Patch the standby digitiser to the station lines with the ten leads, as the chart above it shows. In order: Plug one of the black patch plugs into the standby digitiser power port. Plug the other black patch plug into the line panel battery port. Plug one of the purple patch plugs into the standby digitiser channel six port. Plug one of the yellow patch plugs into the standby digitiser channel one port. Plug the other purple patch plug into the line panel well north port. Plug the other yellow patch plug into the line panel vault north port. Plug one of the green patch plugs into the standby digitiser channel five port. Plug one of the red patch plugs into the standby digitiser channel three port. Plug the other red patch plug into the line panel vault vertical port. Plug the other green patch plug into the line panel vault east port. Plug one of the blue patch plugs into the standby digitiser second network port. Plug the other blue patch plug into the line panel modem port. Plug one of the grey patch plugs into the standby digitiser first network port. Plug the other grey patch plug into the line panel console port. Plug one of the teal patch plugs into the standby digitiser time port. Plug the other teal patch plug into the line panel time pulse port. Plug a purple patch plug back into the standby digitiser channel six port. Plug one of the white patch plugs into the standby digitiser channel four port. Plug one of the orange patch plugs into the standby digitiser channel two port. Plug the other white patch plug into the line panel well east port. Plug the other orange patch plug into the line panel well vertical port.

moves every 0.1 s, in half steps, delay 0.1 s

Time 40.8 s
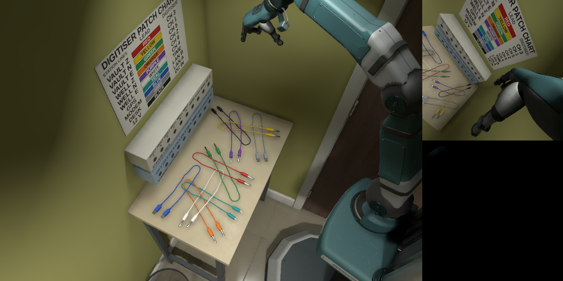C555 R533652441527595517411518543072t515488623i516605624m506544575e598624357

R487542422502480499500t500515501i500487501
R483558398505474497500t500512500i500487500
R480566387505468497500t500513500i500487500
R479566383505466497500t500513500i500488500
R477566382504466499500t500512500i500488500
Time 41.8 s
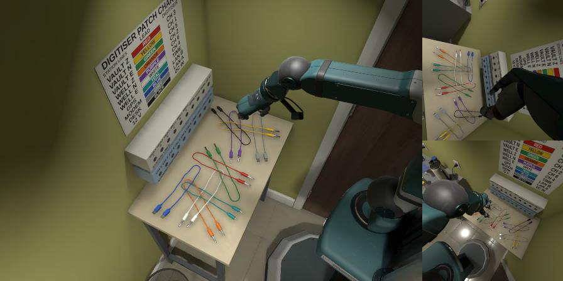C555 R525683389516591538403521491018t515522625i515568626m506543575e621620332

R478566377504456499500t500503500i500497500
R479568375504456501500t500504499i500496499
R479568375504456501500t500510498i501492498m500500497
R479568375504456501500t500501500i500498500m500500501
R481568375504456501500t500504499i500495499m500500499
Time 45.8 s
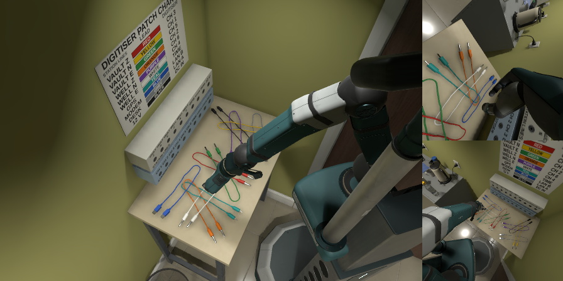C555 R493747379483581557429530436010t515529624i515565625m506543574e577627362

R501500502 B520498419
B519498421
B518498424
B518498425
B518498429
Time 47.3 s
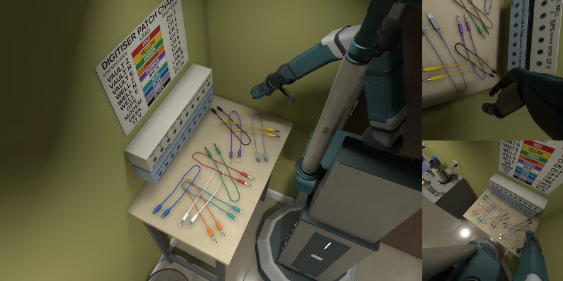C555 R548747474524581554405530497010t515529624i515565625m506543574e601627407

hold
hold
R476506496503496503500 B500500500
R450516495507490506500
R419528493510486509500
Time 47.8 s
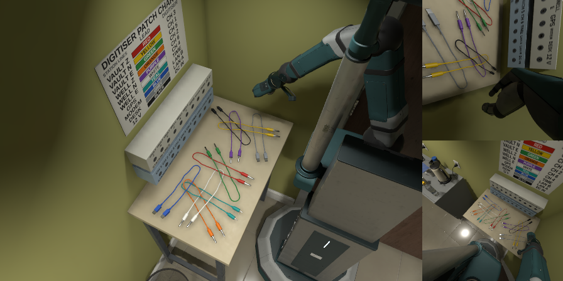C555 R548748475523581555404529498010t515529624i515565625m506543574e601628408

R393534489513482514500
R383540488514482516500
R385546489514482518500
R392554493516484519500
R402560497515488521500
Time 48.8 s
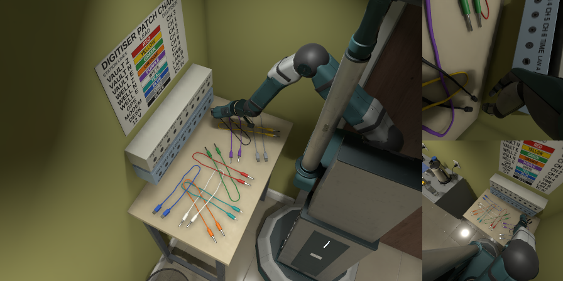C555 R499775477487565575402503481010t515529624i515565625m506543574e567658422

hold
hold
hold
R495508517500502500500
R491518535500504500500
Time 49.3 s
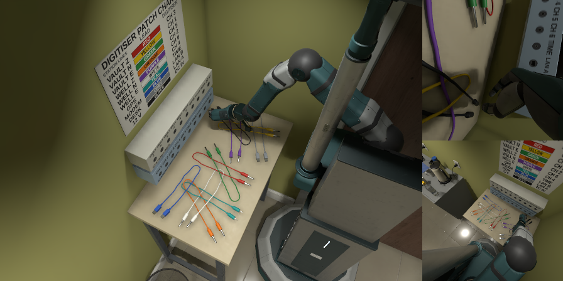C555 R497778477484562577402500480010t515529624i515565625m506543574e565662423

R487524542498506499500
R488522538
R494522521500502500500
R498522506
R500522500
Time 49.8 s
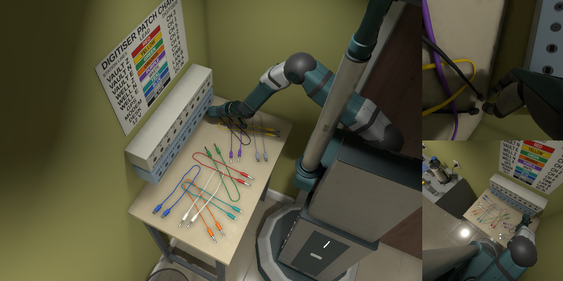C555 R495783486488563577401500484010t515529624i515565625m506543574e564670428

R501522498
R500512500
R500504500
hold
hold
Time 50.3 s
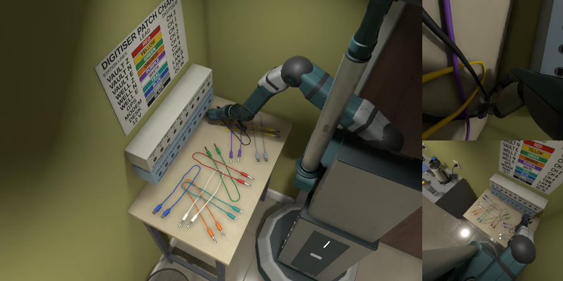C555 R495788487488563577401500484010t515529624i515565625m506543574e562674429

Rt500505500i500497500
hold
Ri500496500
Rt500504500i501496500
Ri500501500
Rt500504499i501496499
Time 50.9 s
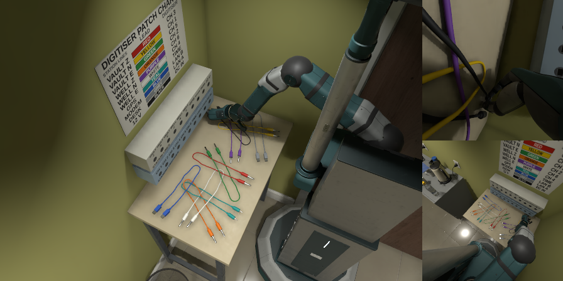C555 R495788487488563577401500484004t515533624i516562625m506543574e562674429

Rt500509497i501490497m500500497
Rt501513495i502485495
Rm500500497
Rt501513496i502486495m500500497
Rm500500497
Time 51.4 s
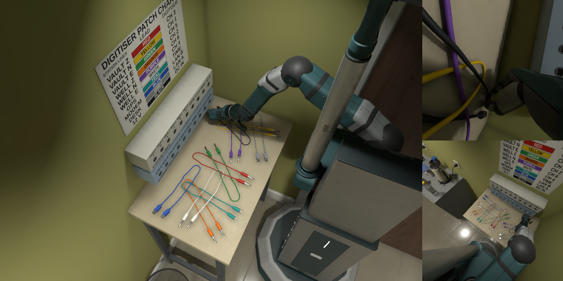C555 R495788487488563577401500484001t515536623i516560625m506544571e562674429

Rm500500497
Rm500500497
hold
Rm500500497
hold
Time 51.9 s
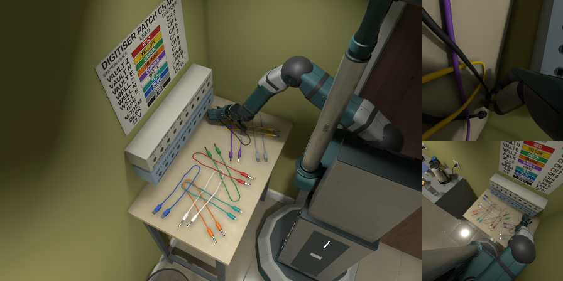C555 R495788487488563577401500484001t515536624i516560625m507544567e562674429

Rm500500497
hold
R502490501
R502470501m500501498
R500464500
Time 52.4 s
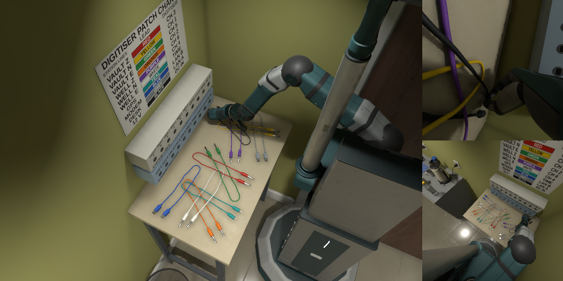C555 R495786487488563577401500484001t515536624i516560625m507544564e563673429

R500478500499500502500
hold
R500500500500500500500
hold
hold
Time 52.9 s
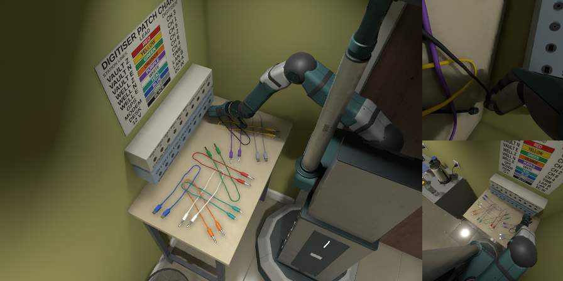C555 R495782486487563577401500484001t515536624i516560625m507545562e564669428

hold
R502520501
R502538501
R500528500
hold
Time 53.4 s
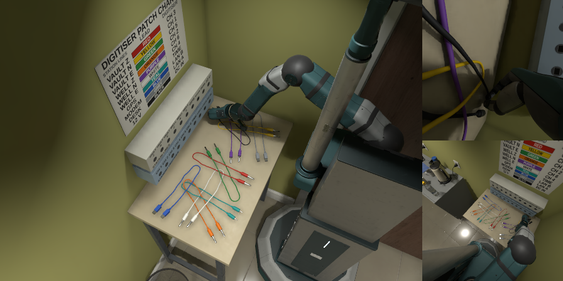C555 R495787487488563577401500484001t515536624i516560625m507545562e563673429

R501500498
hold
hold
Rt501509497i502489497
Rt500503499i500496499
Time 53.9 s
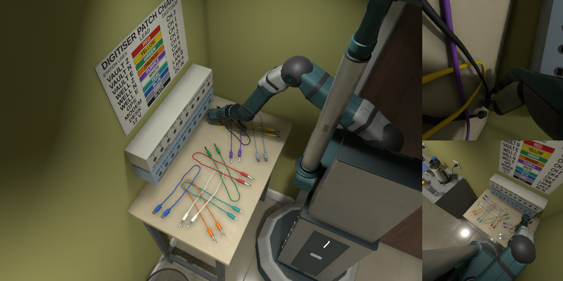C555 R495788486487563577401500484001t515536624i516560625m507545562e562673429

R500500500t500499500i500501500
R500498500t500497500i500503500
R500488500
R502476501
R502468501t500498500i500500499m500500502
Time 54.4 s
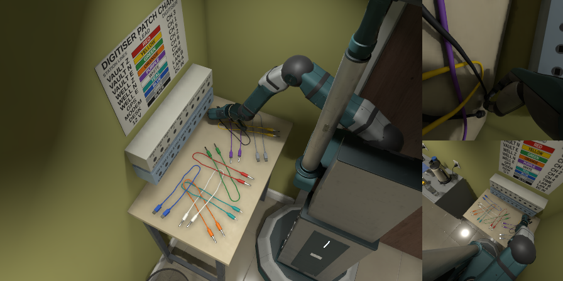C555 R495785486487563577401500484006t515533624i516563625m507545562e563671428

R502460494t500497501i499500500m500500504
R511458464500496500500i500501500m500499508
R519460437500494500500
R516476453500496500500t500499500m499501505
R506492483500498500500m499500502
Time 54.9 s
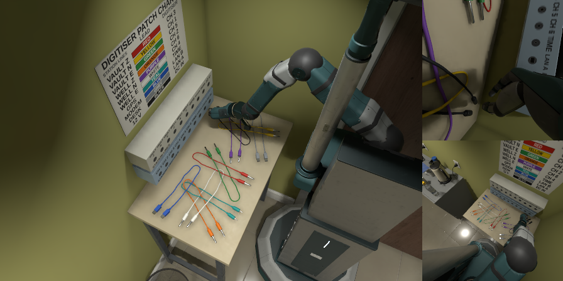C555 R497776477485563576402500481009t515530625i516564625m507544570e566662424

Rm500500502
Rm500500502
R499502504m500500502
R493514519500502500500m500500502
R487526536500504500500
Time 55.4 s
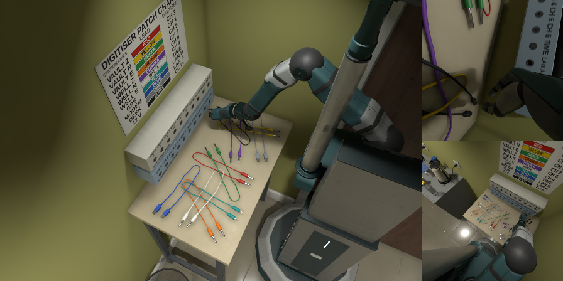C555 R497777479485563576402500481009t515530624i516564625m506544573e565662424

R485532544500504500500
R486532540500504500500m500500501
R490528522
R497524505
R500522500
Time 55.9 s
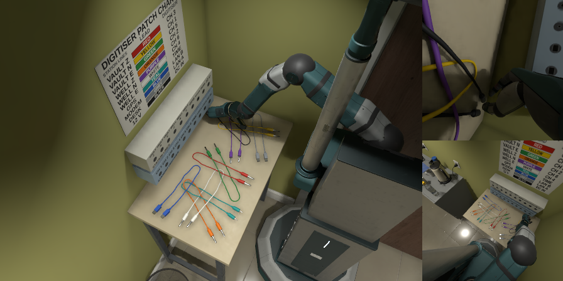C555 R494785487487563577401500484009t515530624i516564625m506544574e563672428

R500520500
R500512500
hold
hold
Rt500505500i500497500
hold
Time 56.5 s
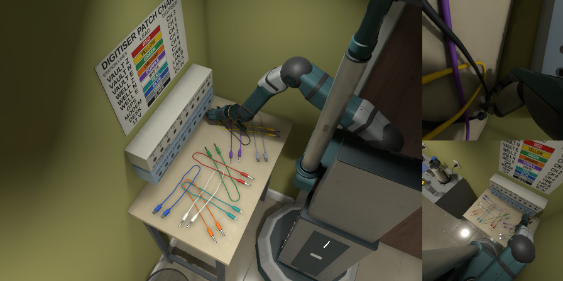C555 R494788487487563577401500484009t515530624i516564625m506544574e562674429

Ri500496500
Rt500504500i500496500
Rt500501500i499500500
Rt501506498i501495498m500500499
Rt501512496i502489496m500500497
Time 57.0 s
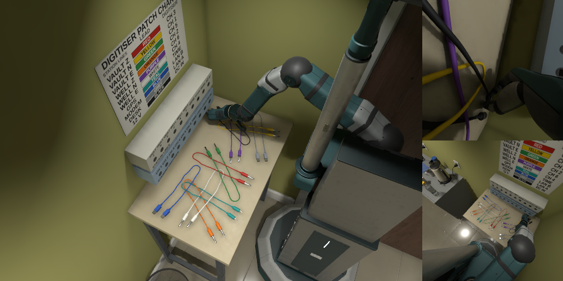C555 R494788487487563577401500484004t515534625i515562626m506544574e562674429

Rt501515495i502486495
Rm500500497
Ri502486495m500500497
Rm500500497
Rt502517494i503483494m500500497
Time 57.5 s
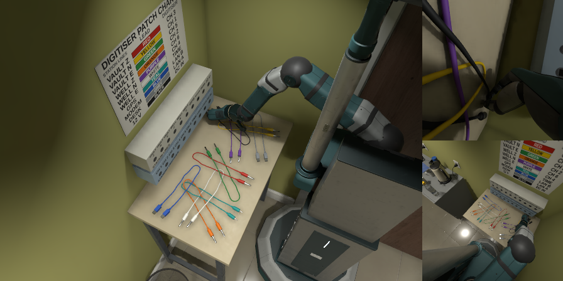C555 R494788487487563577401500484001t515536624i516560625m507544570e562674429

Rt503526488i505474488m500500497
Rt503528487i505473487m500500497
Rt503528487i505473487m500500497
Ri505472487m500500497
Rm500500497
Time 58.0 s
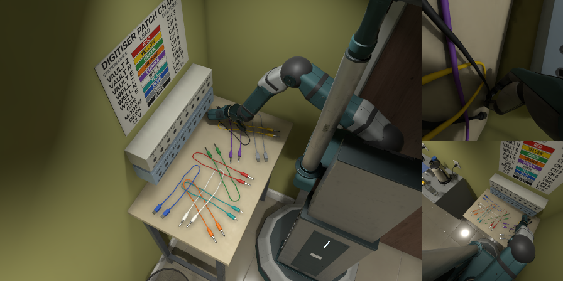C555 R494788487487563577401500484000t515537624i516560625m507544565e562674429

hold
hold
hold
hold
Rt502519492i503479491m500501500
Rt501506498i501494498m500501500
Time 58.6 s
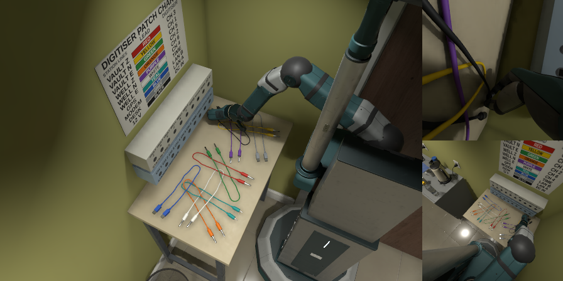C555 R494788487487563577401500484000t515537624i516560625m507544563e562674429

Rt500499500i500501500m500499500
Rt500498500i500503500m500499500
Rt500498500
hold
R502500499
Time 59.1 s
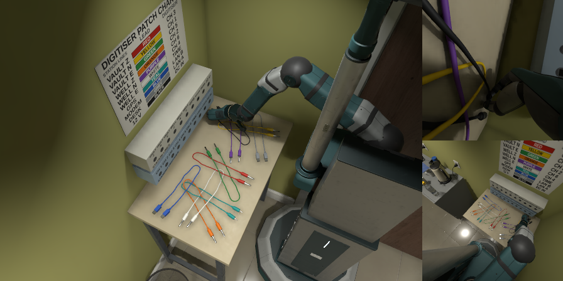C555 R494788487487563577401500484004t515534624i516563625m507544563e562674429

R502500494
R503498490500498500500
R502498492
hold
hold
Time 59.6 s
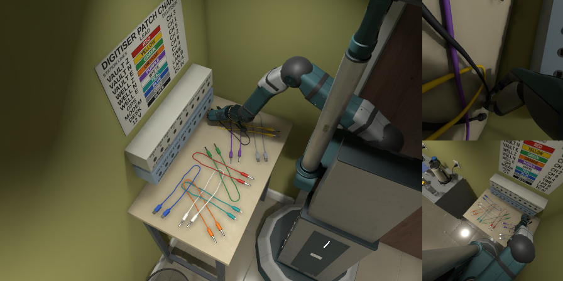C555 R494788485487563577401500483004t515534624i516563625m507544563e562673428

Rt500503501i500496501m499500511
hold
Rt500504500i500495500
Ri501495498
Rt501509496i502490496m500500498
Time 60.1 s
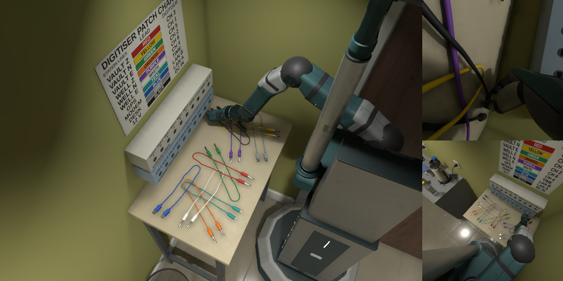C555 R494788485487563577401500483002t515535625i515561626m506544574e562673428

Rt502515494i503485494m500500497
Rt502516494
Rm500500497
Rt501511497i501490497
Rt500503499i500497499m500500501
